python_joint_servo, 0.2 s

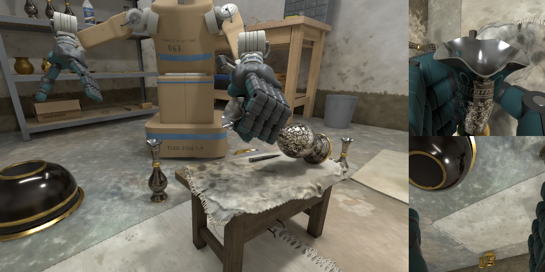R joints 28 72 119 64 -82 -64, 597 -385 430, 34 6 -94, -17 99 1, 156, tips 0 -96 181, 43 93 184, 14 93 184, -14 93 184, -43 93 184. L joints 65 23 69 17 -64 47, 908 247 383, 67 -6 -74, -61 -61 -50, 6, tips 0 16 176, 43 -16 181, 14 -16 181, -14 -16 181, -43 -16 181. Torso joints 25. Camera 1370 154 525, -95 -4 -32, -4 100 -1
right.servo_j([0.492, 1.255, 2.082, 1.118, -1.425, -1.118])
right.gripper.move(0.156)
right.move_thumb(0.000, -0.096, 0.181)
right.move_index(0.043, 0.093, 0.184)
right.move_middle(0.014, 0.093, 0.184)
right.move_ring(-0.014, 0.093, 0.184)
right.move_little(-0.043, 0.093, 0.184)
left.servo_j([1.140, 0.405, 1.200, 0.302, -1.124, 0.823])
left.gripper.move(0.006)
left.move_thumb(0.000, 0.016, 0.176)
left.move_index(0.043, -0.016, 0.181)
left.move_middle(0.014, -0.016, 0.181)
left.move_ring(-0.014, -0.016, 0.181)
left.move_little(-0.043, -0.016, 0.181)
torso.move(0.025)

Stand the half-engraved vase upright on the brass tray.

right.servo_j([0.490, 1.256, 2.082, 1.118, -1.424, -1.117])
left.servo_j([1.136, 0.410, 1.213, 0.312, -1.131, 0.826])
left.gripper.move(0.000)
left.move_thumb(0.000, 0.008, 0.173)
left.move_index(0.043, -0.011, 0.180)
left.move_middle(0.014, -0.012, 0.180)
left.move_ring(-0.014, -0.012, 0.180)
left.move_little(-0.043, -0.011, 0.180)
